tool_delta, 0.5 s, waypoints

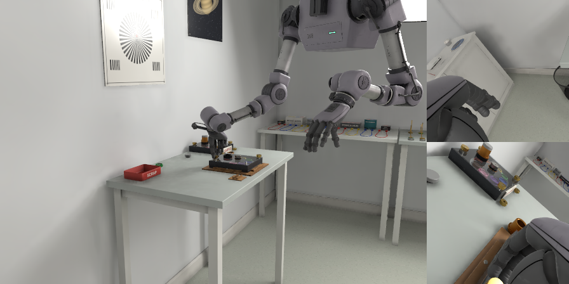R 5 372 1632, 0 100 0, 32 0 95, 20, tips 15 29 125, 22 63 125, 5 65 126, -12 43 56, -28 41 51. L 343 219 1084, 0 100 0, 90 0 44, 96, tips 15 12 123, 26 -105 124, 5 -107 125, -16 -106 122, -40 -102 103. Base. Camera 434, 0 19 98, 100 0 0

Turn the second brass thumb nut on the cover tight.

R498498499500500369505t500498500i500503500m500503500r500499505l501497505 L500500500t500500500m500500500r500500500
